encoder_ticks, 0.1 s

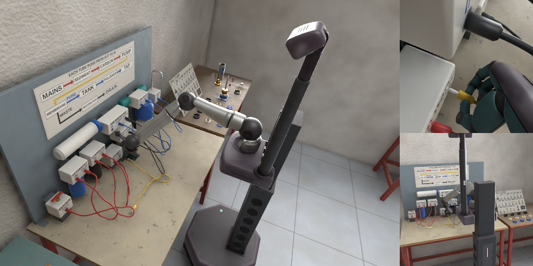R joints 2 85 44 61 92 -60 -17, 693 150 44, 36 31 -88, -1 -94 -34, 1, tips 19 35 106, 18 57 107, 7 46 61, -10 44 55, -23 43 50. Torso joints 779. Base. Camera 44 1063 1161, 19 -76 -62, -93 -35 14
2075,3014,2553,2747,3093,1366,1860,1,19,35,106,18,57,107,7,46,61,-10,44,55,-23,43,50,779,0,0,2048

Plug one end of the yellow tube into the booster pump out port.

2071,3020,2555,2728,3097,1364,1846,0,21,50,98,22,41,97,7,45,62,-10,43,56,-22,42,51,779,0,0,2048
